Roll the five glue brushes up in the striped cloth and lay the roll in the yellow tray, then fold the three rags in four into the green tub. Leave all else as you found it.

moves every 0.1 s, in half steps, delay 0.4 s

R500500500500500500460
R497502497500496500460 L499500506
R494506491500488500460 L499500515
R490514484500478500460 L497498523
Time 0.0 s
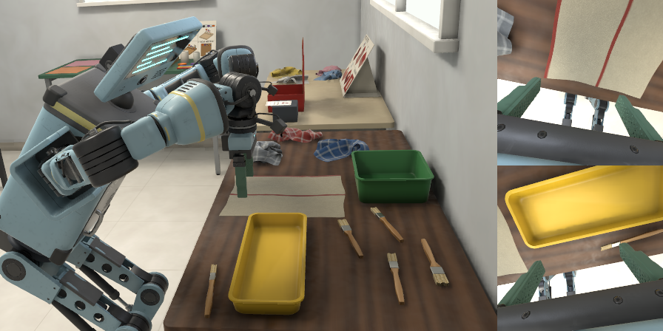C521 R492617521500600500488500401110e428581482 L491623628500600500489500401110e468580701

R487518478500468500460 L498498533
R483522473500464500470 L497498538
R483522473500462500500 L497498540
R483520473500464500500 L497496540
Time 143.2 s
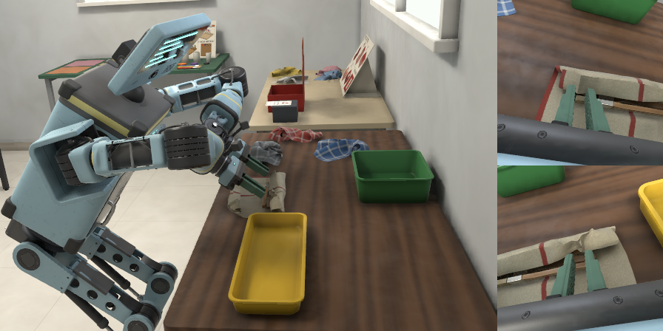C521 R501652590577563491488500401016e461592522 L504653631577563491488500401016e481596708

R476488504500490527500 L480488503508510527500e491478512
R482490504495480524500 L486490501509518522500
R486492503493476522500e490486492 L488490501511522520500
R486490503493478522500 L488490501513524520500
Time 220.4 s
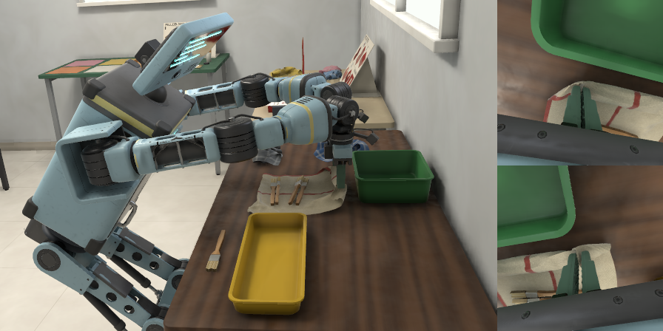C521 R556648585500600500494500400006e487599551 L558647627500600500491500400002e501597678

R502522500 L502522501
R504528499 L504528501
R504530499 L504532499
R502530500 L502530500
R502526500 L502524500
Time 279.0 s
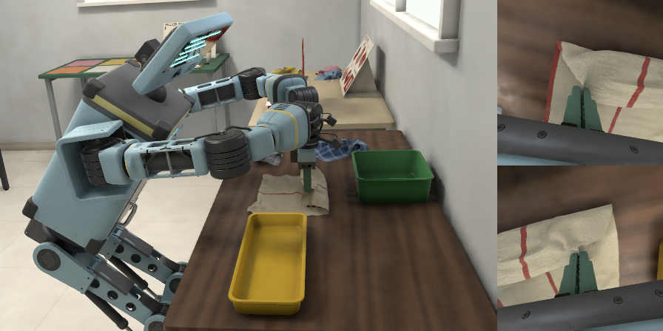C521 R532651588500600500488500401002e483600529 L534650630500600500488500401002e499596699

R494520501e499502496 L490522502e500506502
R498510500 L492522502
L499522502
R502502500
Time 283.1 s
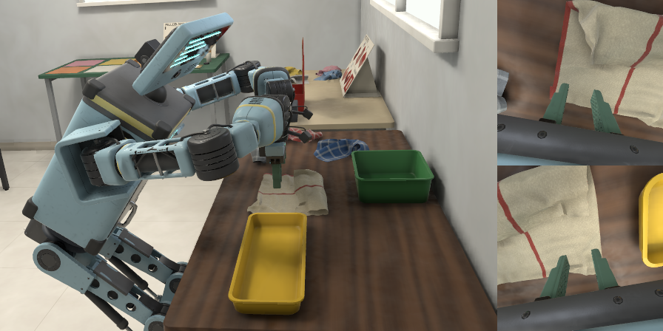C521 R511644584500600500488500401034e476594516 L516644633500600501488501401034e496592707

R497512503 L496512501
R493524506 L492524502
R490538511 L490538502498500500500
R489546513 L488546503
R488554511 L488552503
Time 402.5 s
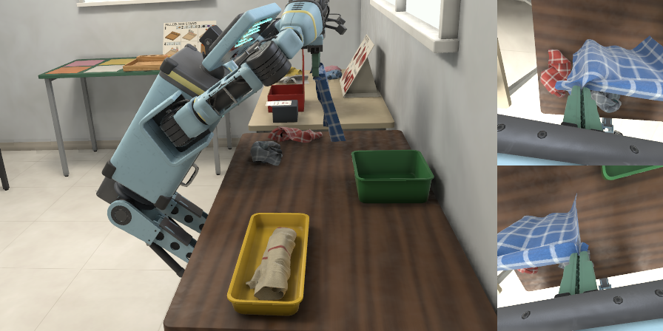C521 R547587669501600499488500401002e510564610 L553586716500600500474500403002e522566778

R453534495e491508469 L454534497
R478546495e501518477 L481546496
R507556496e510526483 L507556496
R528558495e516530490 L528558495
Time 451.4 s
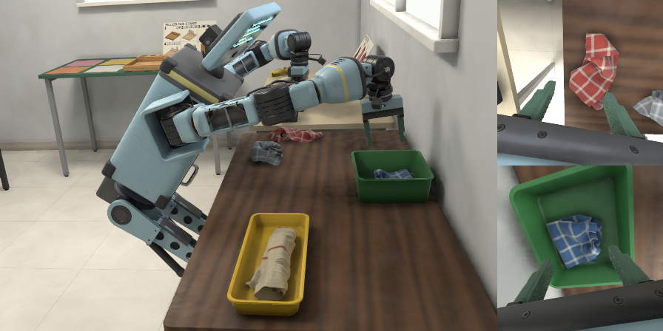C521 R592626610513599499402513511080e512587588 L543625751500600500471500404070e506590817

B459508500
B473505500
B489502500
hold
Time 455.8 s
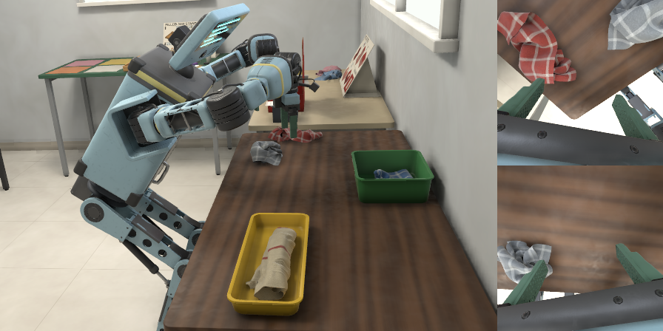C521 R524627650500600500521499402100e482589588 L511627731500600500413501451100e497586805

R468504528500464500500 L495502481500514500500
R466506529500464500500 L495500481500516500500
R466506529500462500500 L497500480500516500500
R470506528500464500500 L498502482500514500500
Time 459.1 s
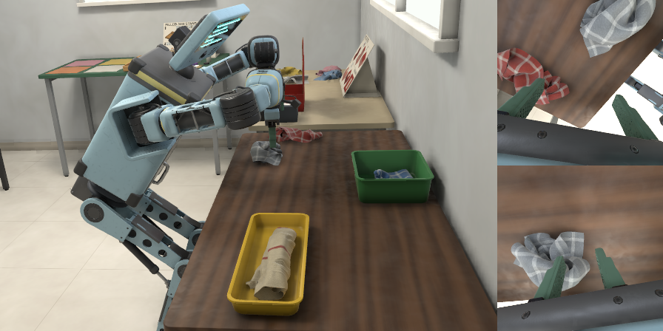C521 R513644672500600500496500400038e489592599 L509627720500600500403500477100e502586796

R506520507500532500500
R505536505500522500500
R505550505
R505548503e505518503
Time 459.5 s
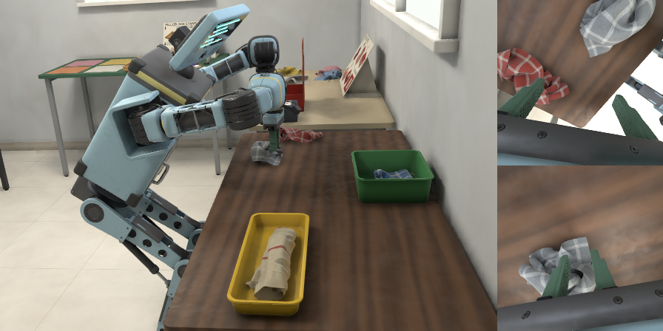C521 R515649674500600500469500405030e490593600 L509627720500600500403501477100e502586796

R502536501502500500500
R500520500
hold
hold
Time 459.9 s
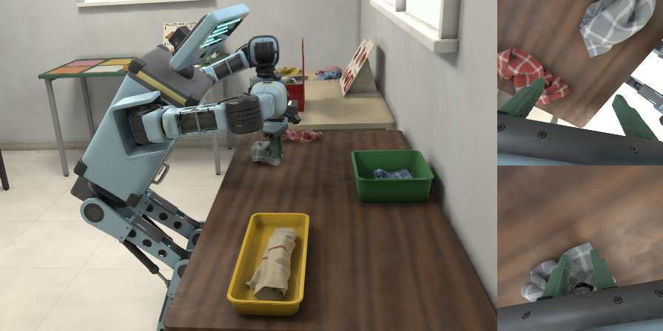C521 R516657675500600500457500410030e492597602 L509627720500600500403501477100e502586796

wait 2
R500502500
R500504500
R500506500
R500508500
R500508500
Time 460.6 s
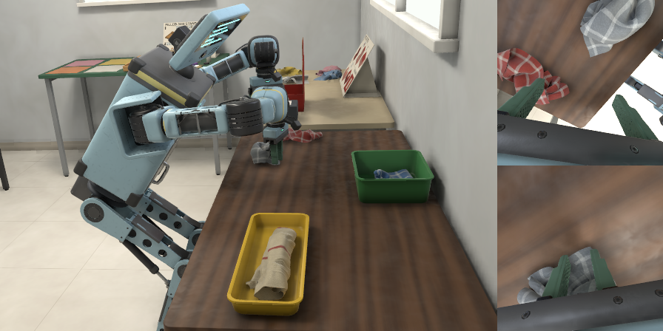C521 R516661675500600501457501410030e492599602 L509627720500600500403500477100e502586796

R500508500
hold
hold
hold
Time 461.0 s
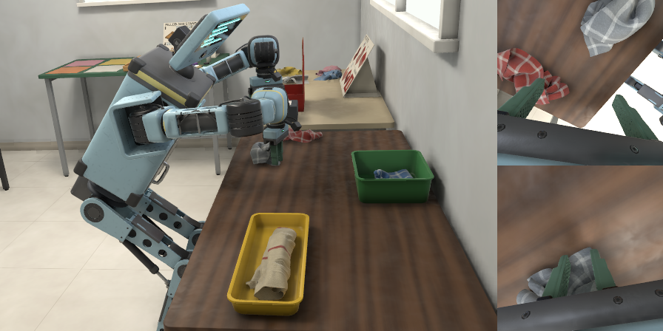C521 R516662675500600501457501410030e492599602 L509627720500600500403501477100e502586796

R498508500498500500493
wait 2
R500506500499500502504
hold
R500508498500500500493
hold
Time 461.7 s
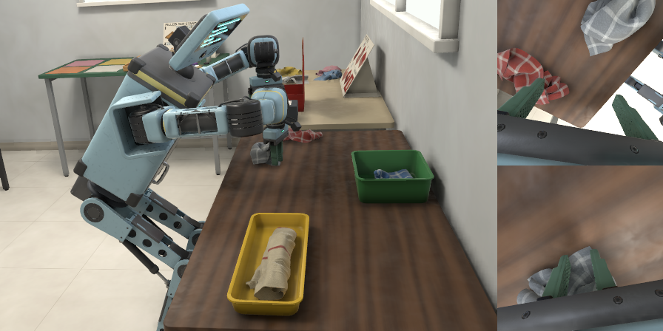C521 R516662675501600501457501410030e492599602 L509627720500600500403501477100e502586796

R500506498498500500493
R498506499498500500493
R498508499498500500495
R500508498499500502496
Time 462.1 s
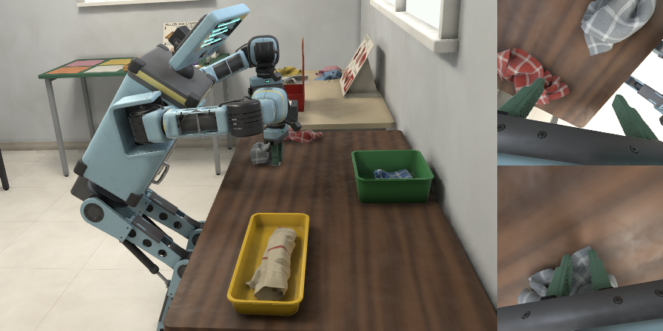C521 R516662675500600501457501410021e492599602 L509627720500600500403501477100e502586796

R500506498
R500508498498500500497
hold
hold
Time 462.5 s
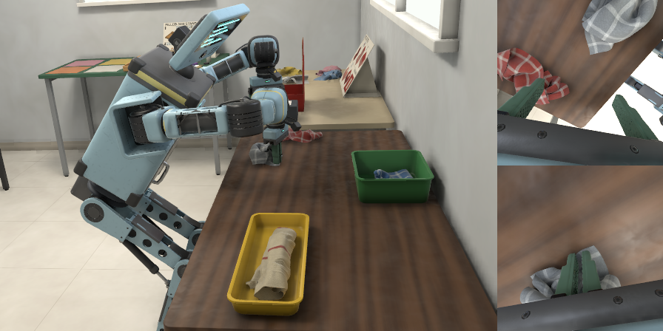C521 R516662675501600501457501410008e492599602 L509627720500600500403501477100e502586796

R500506498
hold
hold
hold
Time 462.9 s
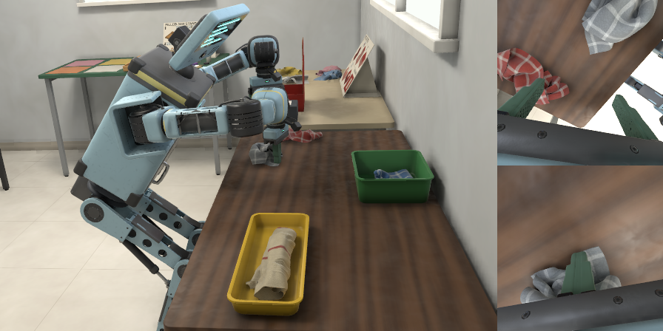C521 R516662675500600501457501410000e492599602 L509627720500600500403501477100e502586796

R500508498
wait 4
R501496494500498500500
R503490485498496500500
R507482476498494500500
R509478469498492500500
R512478462500488500500
R511484458500486500500
R512490456500484500500
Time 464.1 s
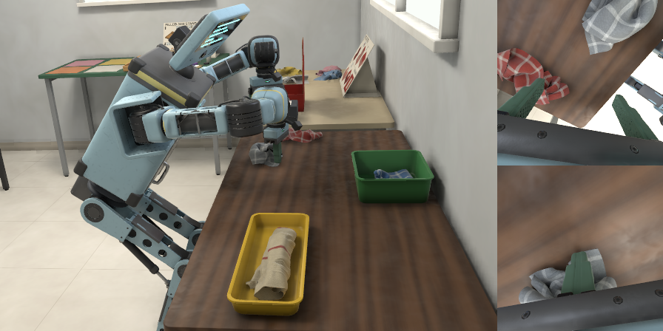C521 R516660673500600500458500409000e492599601 L509627720500600500403500477100e502586796

R513492458500484500500
R511494467500488500500
R507496478500492500500
R505498486
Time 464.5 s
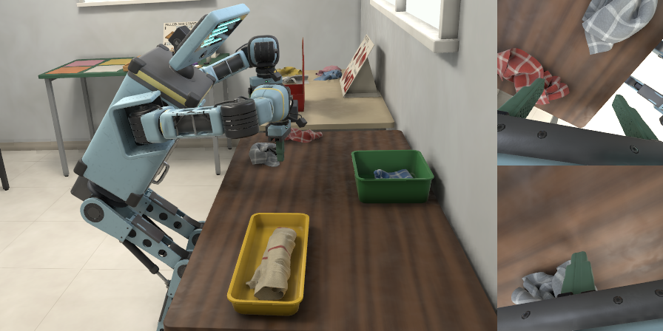C521 R519656665500600500467500406000e488598595 L509627720500600500403501477100e502586796

hold
hold
hold
R496500507500502500513
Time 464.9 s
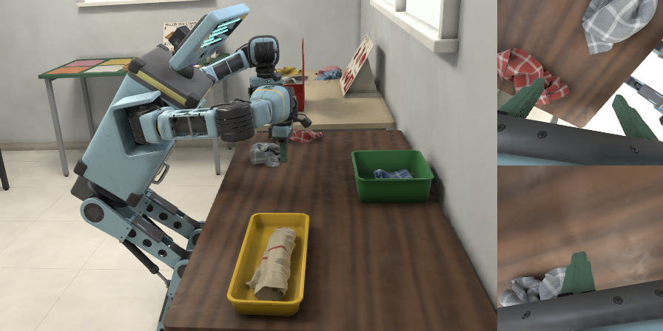C521 R521655658500600500475500403000e485598590 L509627720500600500403501477100e502586796

R491500514502504500500e504490509
R487500524502506500500e504492507
R484500528504508499500
R483500531504508501500
R484502528504508501500
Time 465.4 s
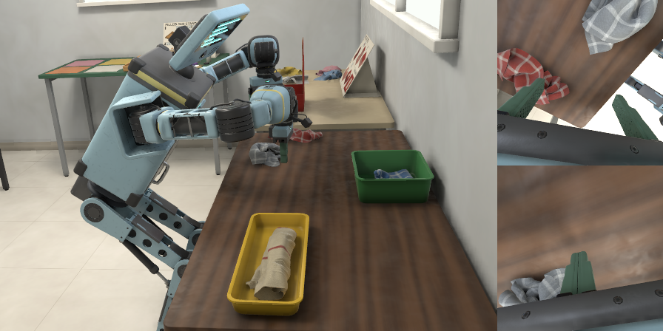C521 R521655659500600500474500403006e485598590 L509627720500600500403501477100e502586796

R485504530504508499500
R484506528504508499500
R487516524
R493524516
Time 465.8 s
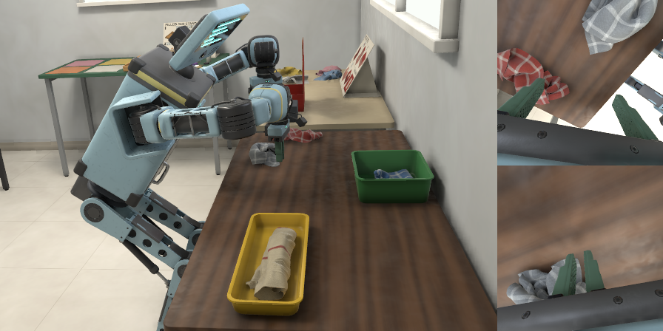C521 R517655664500600502469502405013e487597592 L509627720500600500403501477100e502586796

R496524509
R497518505
R499510502
hold
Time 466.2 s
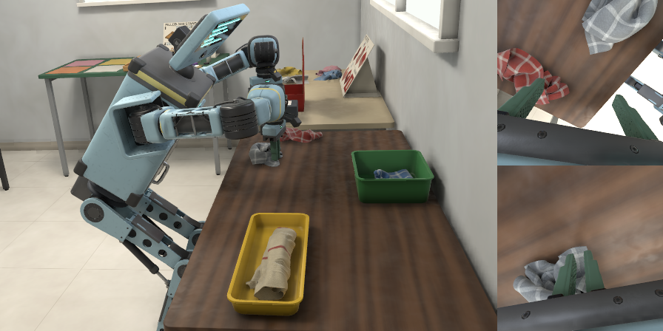C521 R514657670501600505464505407013e488598595 L509627720500600500403501477100e502586796

hold
R500502500
R500504500
R500504500
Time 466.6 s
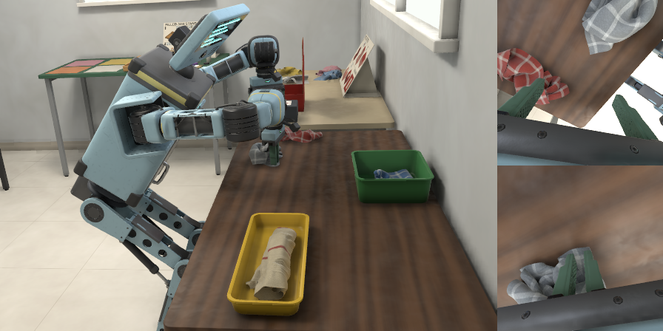C521 R514661672501600505465505407013e489601596 L509627720500600500403501477100e502586796

R500504500
R500506500
R500506500
hold
hold
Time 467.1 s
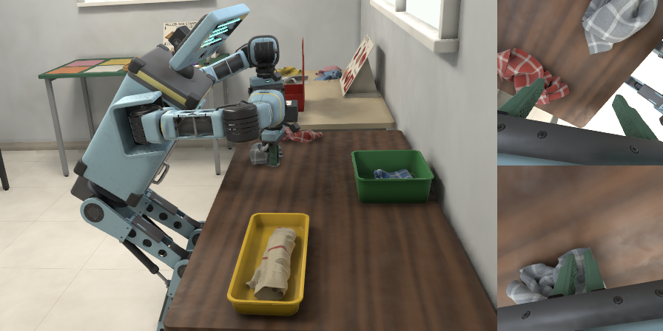C521 R514661672501600505465505407013e489601596 L509627720500600500403501477100e502586796

hold
R500504500500500500525
hold
R500506500
hold
R500506498
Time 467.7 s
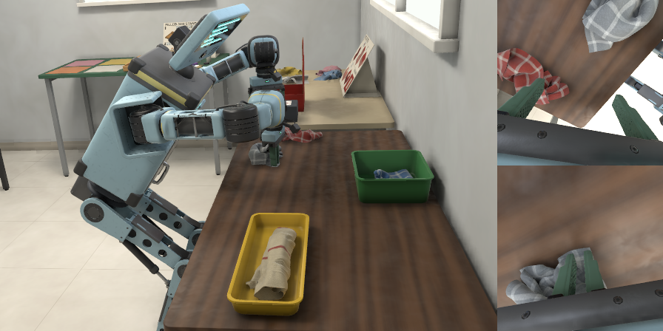C521 R514662672501600505465505407013e489601596 L509627720500600500403501477100e502586796

R500504498
hold
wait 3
R500506498499500502500
R500506498495500503500
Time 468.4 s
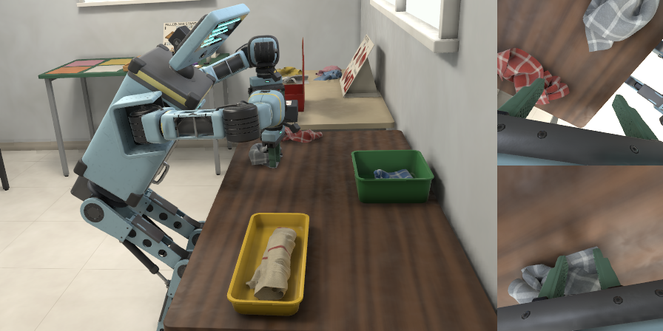C521 R514662672501600505465505407038e489601596 L509627720500600500403501477100e502586796

R500508498493500504500
R500506500494500501500
hold
R500508500
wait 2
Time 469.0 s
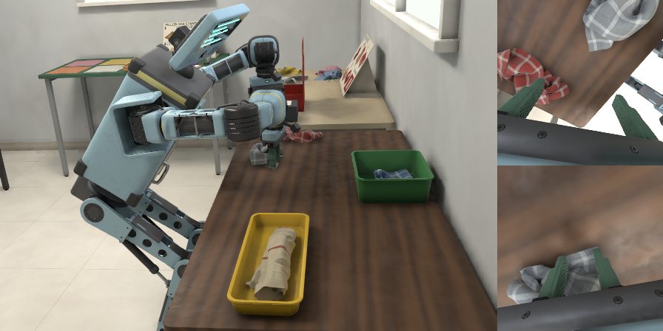C521 R514662672499600502465501407038e490601598 L509627720500600500403501477100e502586796

R500508500499500502493
hold
R500508498498500500493
R499508496500500500493
R497508497498500500493
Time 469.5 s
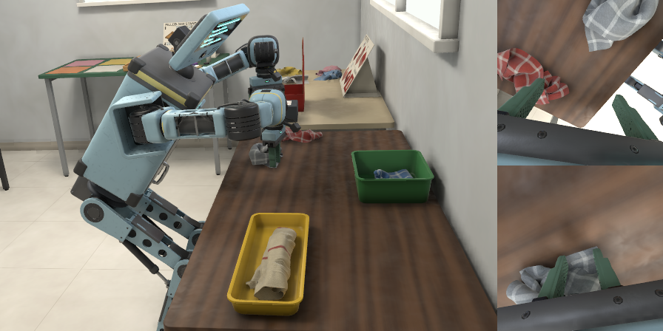C521 R514662672499600501465501406038e490601598 L509627720500600500403501477100e502586796

R498508499498500500493
R500508498499500502493
R500508498499500502493
R499508496498500500495
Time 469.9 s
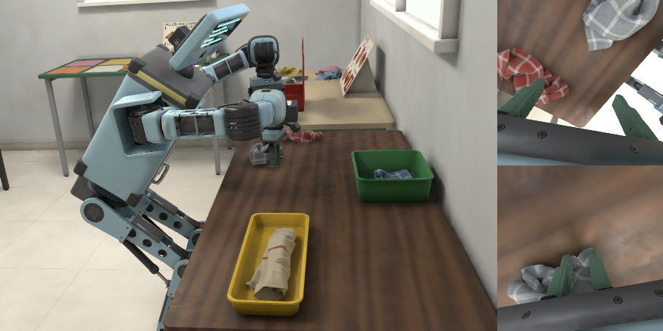C521 R514662672499600502465501406021e490601598 L509627720500600500403501477100e502586796

R499508496498500500496
hold
R500508498498500500497
hold
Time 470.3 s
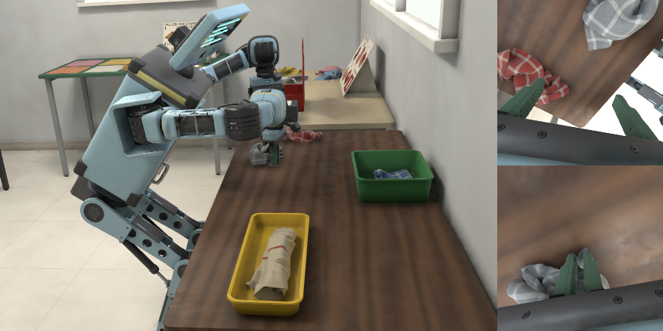C521 R514662672499600501465501406009e491601598 L509627720500600500403501477100e502586796

hold
hold
hold
R500506498500500502504
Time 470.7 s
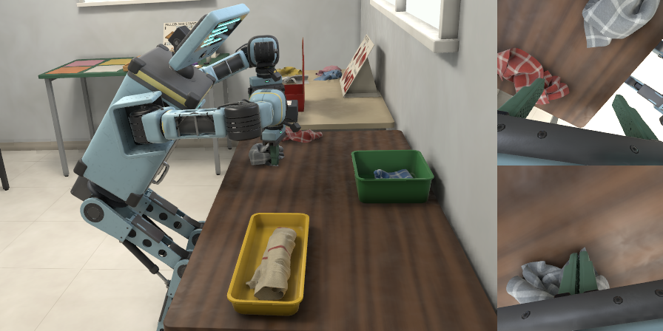C521 R514662672499600501465500406002e491601598 L509627720500600500403501477100e502586796

hold
R500508498
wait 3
R503496493
R503490487498498499500
R509484477
R512478471498496499500
R516478465498494500500
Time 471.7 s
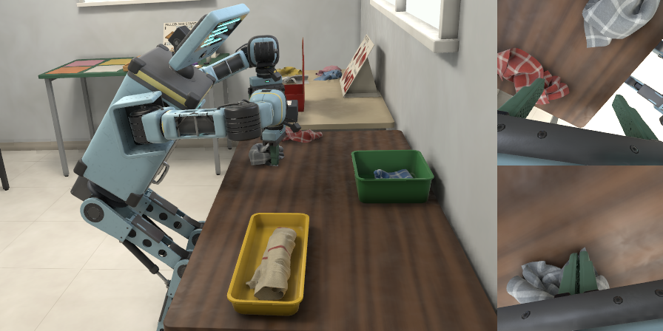C521 R514662672499600501465501406002e490601598 L509627720500600500403501477100e502586796

R517484461498492500500
R517490461500490500500
R517490461500492500500
R515492468500494500500
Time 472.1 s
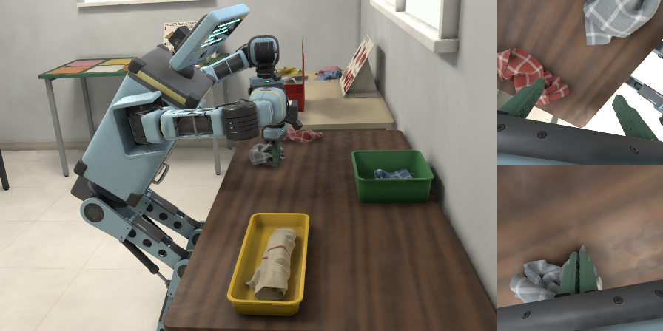C521 R515658668500600500466500406002e489599595 L509627720500600500403501477100e502586796

R511496477500496498500
R505498488
R501500496500498500500
hold
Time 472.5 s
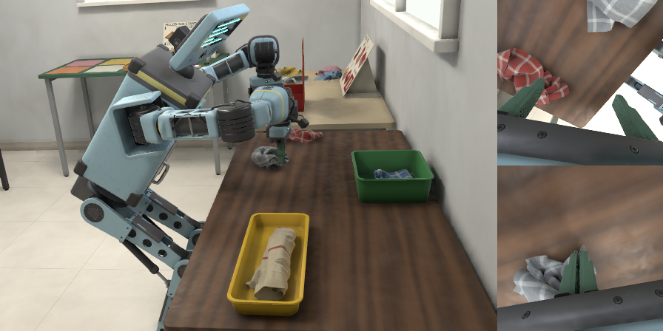C521 R519656659499600500472499404002e486599590 L509627720500600500403501477100e502586796

hold
R500500502 L501504496500492500493
R500500502504498499500 L502506491498482500500
R500500500508498498500 L503510485498472500493
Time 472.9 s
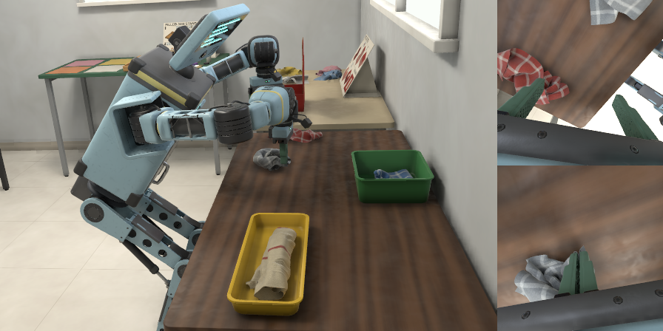C521 R521655656500600500474500403002e484599588 L509627720500600500403501477100e502586796

R500500500508498498500 L504512481498466500500
R500500500508498498500 L503514477499464502493
R500500500510496498500e488500484 L503514479499462502500
R500500500510496500500 L503514479500462500493
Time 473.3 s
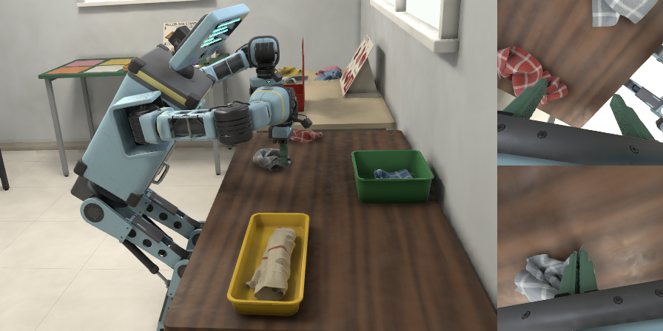C521 R521655656500600501475501403002e484599588 L510628719500600500404500471093e502586795

R500500500510498500500 L503514479500462500500e503490487
R500500500510498498500 L503514479498462500493
R500500500510496498500 L503514479498462500500
R500500500510496498500 L501514479498462500493
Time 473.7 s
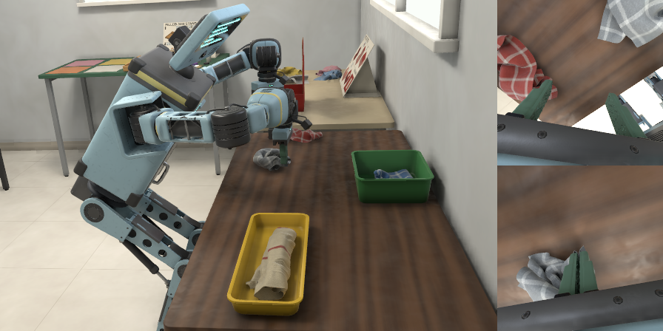C521 R521655656502600507477507403002e482600585 L510631715499600499416499446079e503586792

R500500500508498498500 L504512481498462500500
R500500500508498498500 L504514481498462500493
R500498500510498498500 L503514479498462500500
R500498500510498498500 L503514479500464500500e502490483
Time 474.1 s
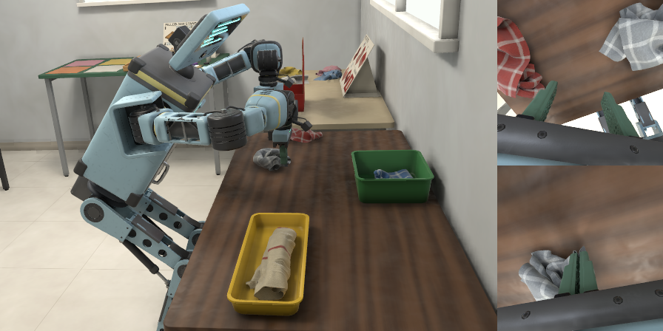C521 R521655656502599515479515403002e480601582 L511634710499600498434498425065e505585788

R500500500510496498500 L503514479500464500500e503492479
R500500498510496500500 L504512481498462500500e502494483
R500500500510498500500 L504514481498462500500e503498487
R500500500510498498500 L503512479498462500500
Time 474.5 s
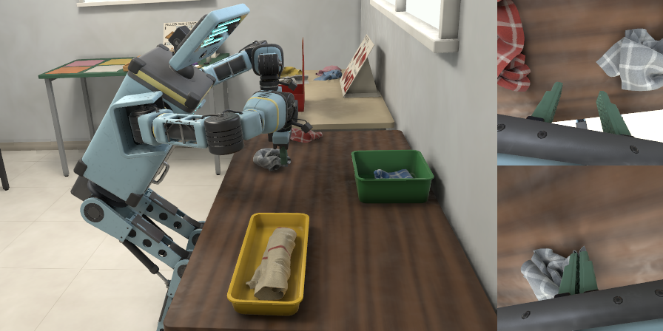C521 R521655656503598521481521404002e478603579 L512637706500600497459497409051e506585785

R502498500508496498500 L503512479498462500500
R502498500508496498500 L503514479498462500500
R500500500510498498500 L504514481498462500500
R498500500510498498500 L504514481500462500500
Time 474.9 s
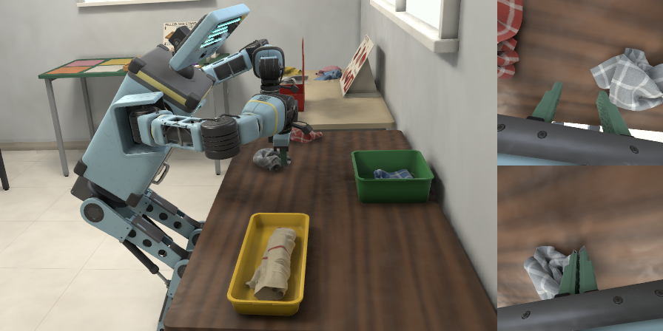C521 R521655656504596528483528406002e475605577 L512640701500600497486497401051e506583781

R498498500510498498500 L503514479500462500500
R500498500510496498500 L503514479498462500500e501494479
R502500500510496498500 L504512481498464500500
R502500500508498500500 L503508485498470500500
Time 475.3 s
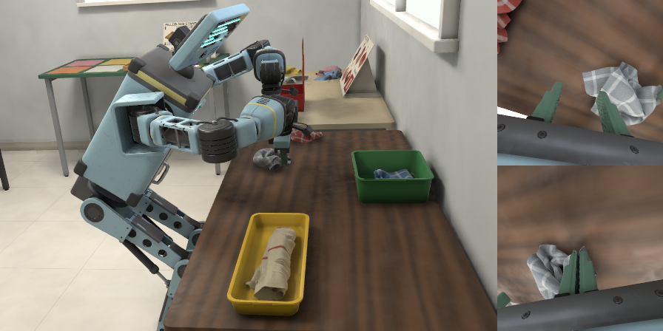C521 R521655656505594534486535407002e473607575 L513643697501600496515496401051e507584777

R500500500 L502508489500480500500
R500500500502500500500 L501504494500490500500
hold
L500500500
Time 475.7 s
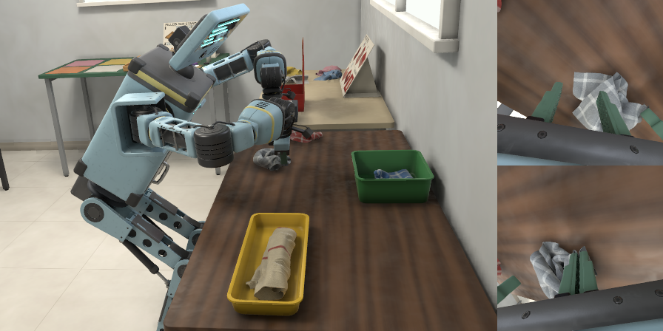C521 R521654656505591541489542410002e471609572 L514646692502600496542495409051e508583772

hold
L500502500500500498493
L500508500
L500518498500500500493
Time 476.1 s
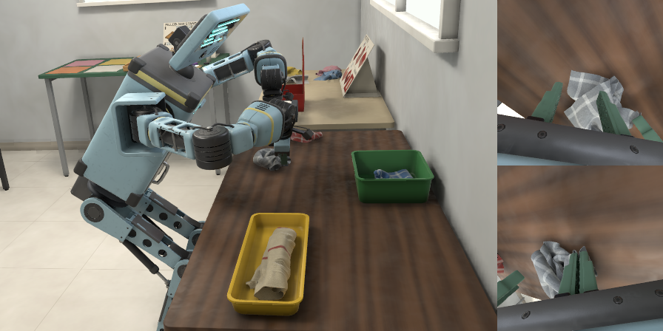C521 R521654656505590543489544411002e470609572 L514647691502600496551495414051e508583770

L500532498500500500493
L501540498500500500493
L500544498500500500493
L500542498500500498493
L500536498500500498493e503510495
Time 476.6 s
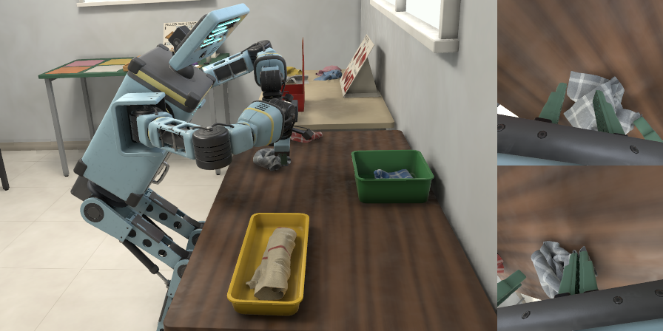C521 R521654656505590543489543411002e470609572 L514648691502600495551495414040e508584770

L500526498500500500493
L500512500500500500493
R500498500 L500502500500500500494
L500500502
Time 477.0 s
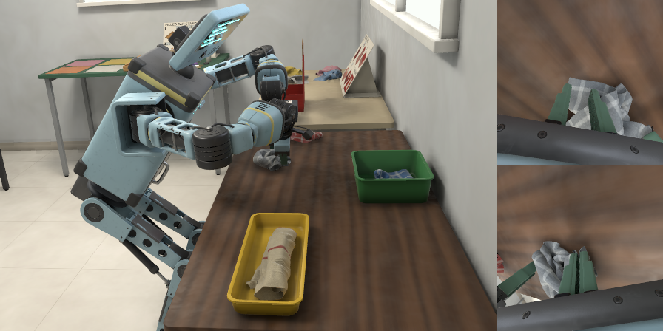C521 R521654656505590543489543411002e470609572 L514657690503600495551495414026e510589769

L500500500
hold
L500502500
L500504500
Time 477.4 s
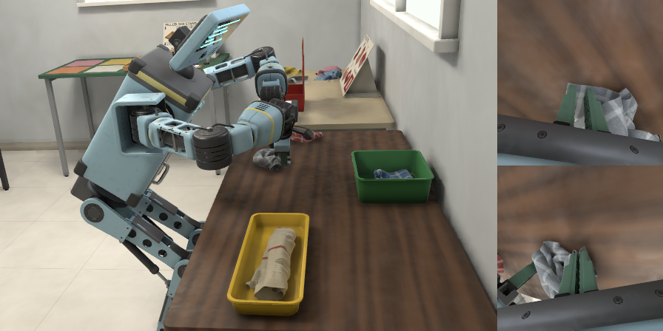C521 R521654656505590543489543411002e470610572 L514661690503600495551494414013e510589768

L500504500
L500504500
L500506500
hold
hold
